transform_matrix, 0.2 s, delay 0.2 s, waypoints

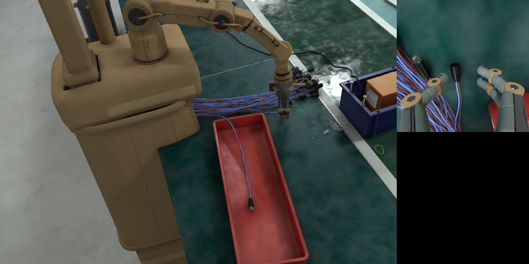R 442 -133 25, 3 -7 -100, -40 -92 5, 40, tips 0 -28 122, 10 27 123, -10 26 123. Camera 16 -1102 970, 9 72 -69, 96 -25 -13
matrix: 0.916 -0.399 0.032 0.442 -0.397 -0.915 -0.067 -0.133 0.056 0.049 -0.997 0.025; gripper: 0.040; thumb: 0.000 -0.028 0.122; index: 0.010 0.027 0.123; middle: -0.010 0.026 0.123

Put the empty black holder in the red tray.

matrix: 0.919 -0.392 0.044 0.442 -0.389 -0.919 -0.069 -0.133 0.068 0.046 -0.997 0.015; gripper: 0.039; index: 0.010 0.026 0.123; middle: -0.010 0.027 0.123
